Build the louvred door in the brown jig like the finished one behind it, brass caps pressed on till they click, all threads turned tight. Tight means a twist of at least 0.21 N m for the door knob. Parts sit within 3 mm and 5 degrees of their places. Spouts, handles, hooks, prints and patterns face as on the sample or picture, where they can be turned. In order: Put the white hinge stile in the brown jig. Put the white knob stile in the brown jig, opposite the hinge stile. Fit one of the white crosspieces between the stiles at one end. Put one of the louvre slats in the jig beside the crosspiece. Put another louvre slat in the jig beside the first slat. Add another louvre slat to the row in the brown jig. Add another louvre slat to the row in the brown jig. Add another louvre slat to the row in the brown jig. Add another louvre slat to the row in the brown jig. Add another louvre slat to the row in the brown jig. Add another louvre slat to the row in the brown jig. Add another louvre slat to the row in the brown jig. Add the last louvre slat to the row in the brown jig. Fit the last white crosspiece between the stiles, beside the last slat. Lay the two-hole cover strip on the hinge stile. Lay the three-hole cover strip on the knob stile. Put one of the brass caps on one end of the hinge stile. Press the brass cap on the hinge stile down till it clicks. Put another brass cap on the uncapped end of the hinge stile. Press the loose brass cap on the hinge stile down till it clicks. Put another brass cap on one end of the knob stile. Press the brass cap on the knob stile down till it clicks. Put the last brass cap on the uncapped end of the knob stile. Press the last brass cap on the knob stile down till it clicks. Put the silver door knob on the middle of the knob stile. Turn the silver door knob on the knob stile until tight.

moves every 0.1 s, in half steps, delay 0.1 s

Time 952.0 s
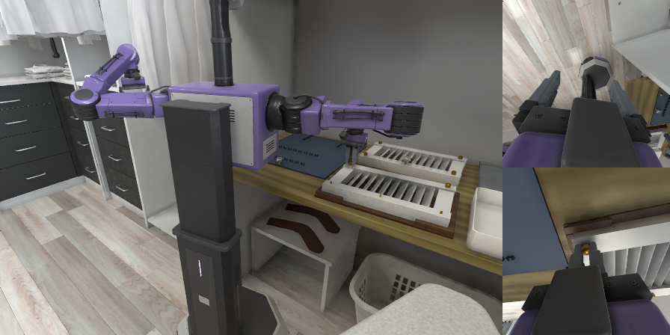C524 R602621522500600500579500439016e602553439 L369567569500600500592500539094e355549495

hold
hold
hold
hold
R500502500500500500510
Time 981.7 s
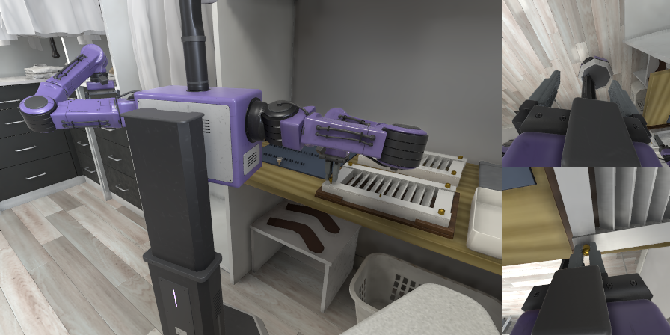C524 R571620480500600500580500440016e582558397 L350567534500600500591500542094e339549460

R500512500
R500508500
hold
hold
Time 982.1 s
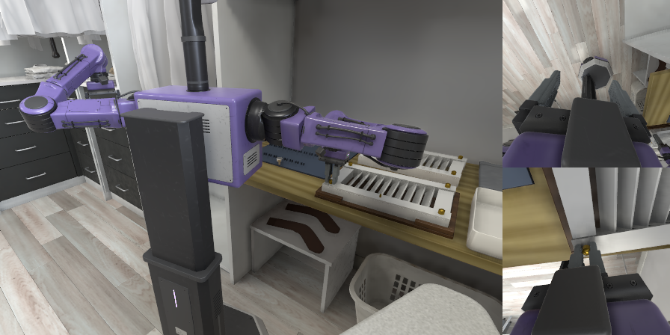C524 R571622480500600500580500440016e582558398 L350567534500600500591500542094e339549460

hold
R500502500500500500510
R500502500500500500506
hold
hold
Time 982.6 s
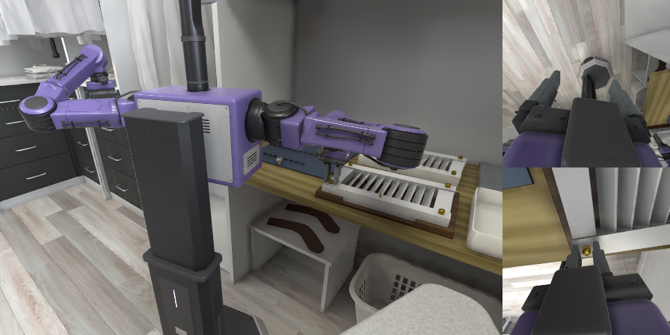C524 R571622480500600500580500440024e582558398 L350567534500600500591500542094e339549460

R500492498
R498476498
R498470498
R498476500
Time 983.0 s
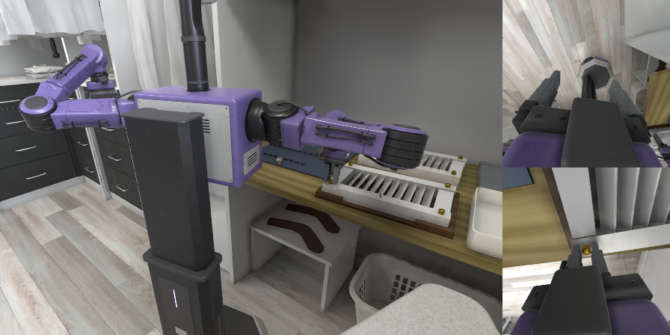C524 R571621480500600500580500440022e582558397 L350567534500600500591500542094e339549460

R500488500
hold
hold
hold
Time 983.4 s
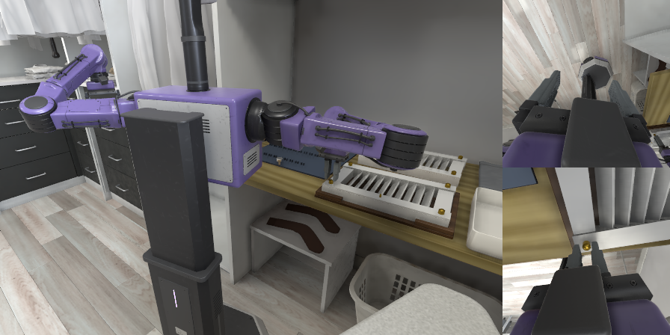C524 R571618480500600500580500440022e581558397 L350567534500600500591500542094e339549460

R500500500500500500478
hold
hold
hold
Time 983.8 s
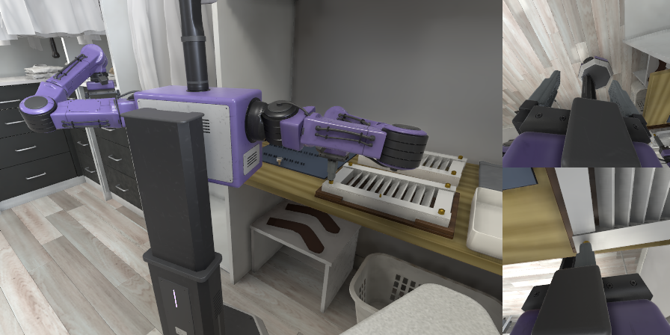C524 R571618480500600500580500440000e581558397 L350567534500600500591500542094e339549460

hold
R500506500
R500512500
R500520500
R500524500
R500530500
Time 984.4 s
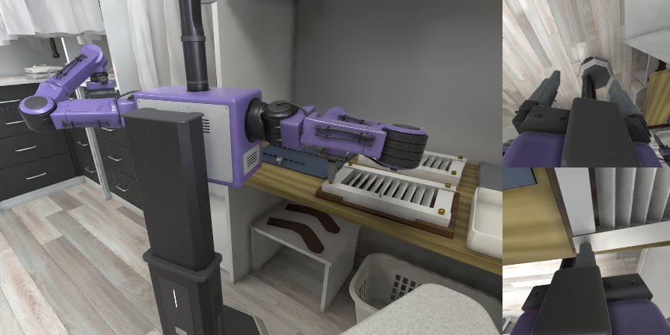C524 R571619480500600500580500440000e582558397 L350567534500600500591500542094e339548460

R500536500
R502538500
R502534500
R502520500
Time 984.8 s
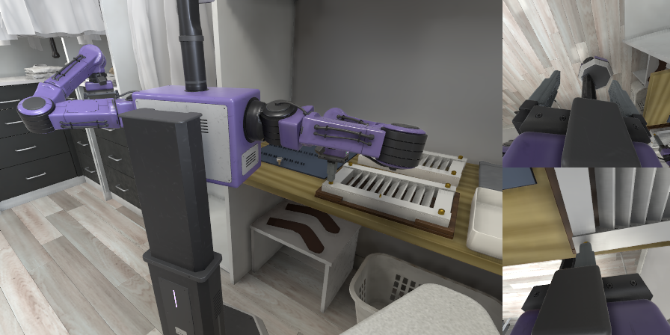C524 R570619480502600501580499440000e582557397 L349567534500600500591500542094e339549460

R502506500
R502498500
R502492500
R500490500
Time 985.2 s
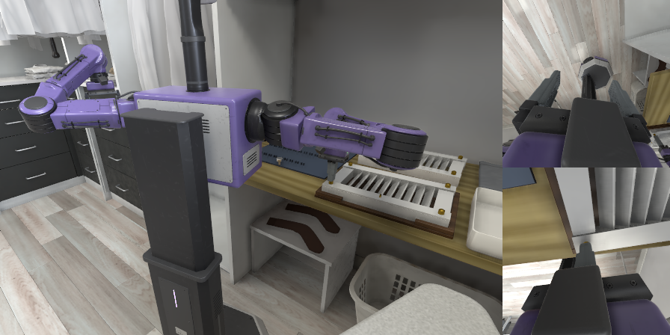C524 R571619480500600500580500440000e582558397 L350567534500600500591500542094e339549460

hold
R498494500
hold
hold
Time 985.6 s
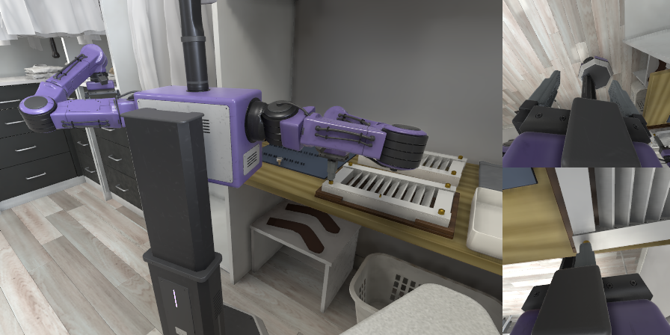C524 R570618480500600500580500440000e581558397 L350567534500600500591500542094e339548460

hold
hold
R498486504500498500540
R493476513500494500540
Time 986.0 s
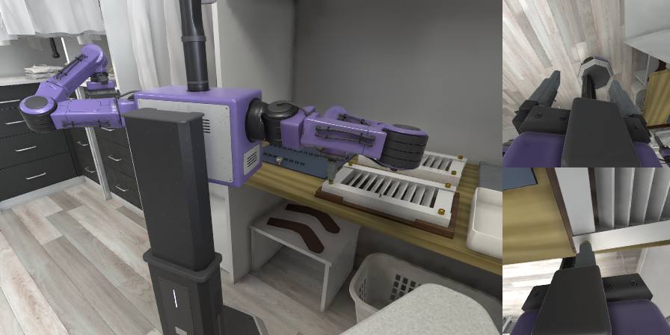C524 R571618480500600500580500440000e581558397 L350567534500600500591500542094e339548460

R479476538500478500540
R464484568500460500520
R448494595500442500500
R436498614500430500500
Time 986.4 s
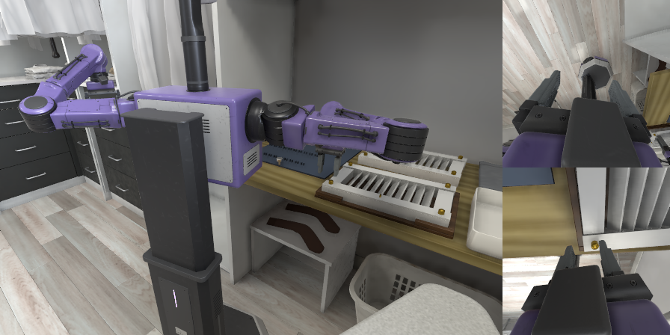C524 R567615486500600500587500450048e584556402 L350567534500600500591500542094e339548460

R431500625500424500500e535452666
R427500629500422502500
R426500631500420502500
R426500631502420502500
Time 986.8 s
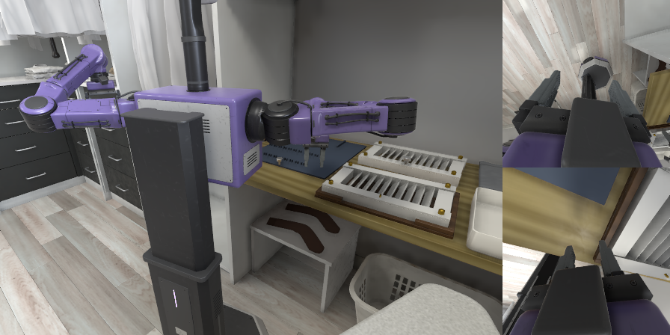C524 R557615505500600499599500488048e591548426 L350567534500600500591500542094e339549460

R426500631502420502500
R426500631502420502500e465494650
R426500631502420502500e455506645
R427500629502420500500e448514633
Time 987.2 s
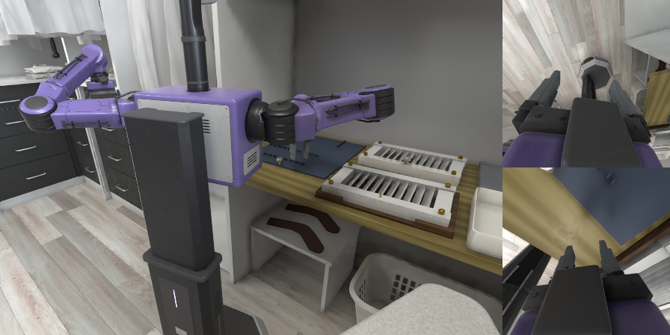C524 R546615525500600499595500530048e588544451 L350567534500600500591500542094e339549460

R429502623502424500500e441518624
R434506616502428500500e438520610
R441512604502436502500e438528596
R452522587502446502500
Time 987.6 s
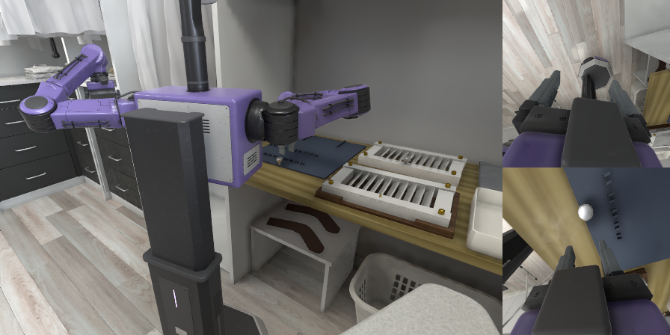C524 R536615544500600499576500565048e580546472 L350567534500600500591500542094e339549460

R467532559502464502500
R481538534502478500500
R493530515
R500520504
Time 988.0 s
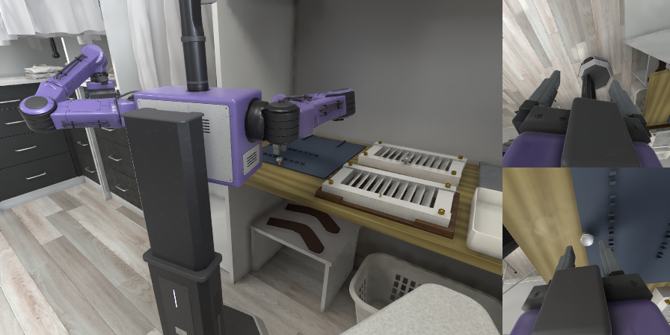C524 R530620554500600499561501579048e572551483 L350567535500600500591500542094e339549460

R502508502
hold
hold
R500500500
hold
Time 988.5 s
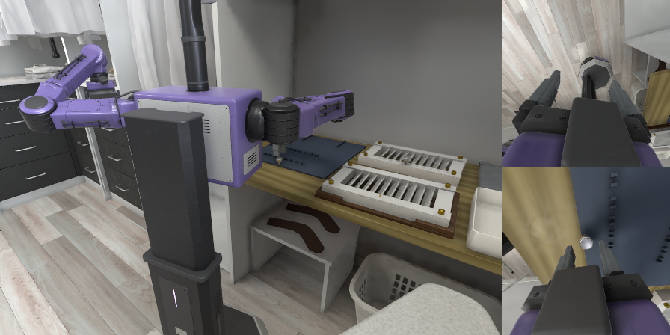C524 R530621554500600500560500580048e572551483 L350567534500600500591500542094e339549460

hold
R500514500
R498526502
R498540502
R498544502e496526502
R500544500
